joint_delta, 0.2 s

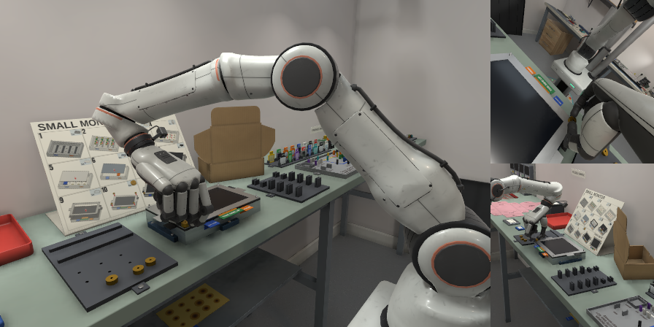R joints -23 36 69 -61 155 121, 519 190 40, -6 -2 -100, -96 -28 6, 1, tips 23 50 154, 26 83 156, 9 62 92, -14 58 81, -31 58 73. Torso joints 355. Base. Camera 11 531 339, 66 -71 -25, -73 -68 -2

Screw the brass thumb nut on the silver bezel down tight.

R500498503510490508499t506526486i504474484m500502498r499502499l500500499 B500500500
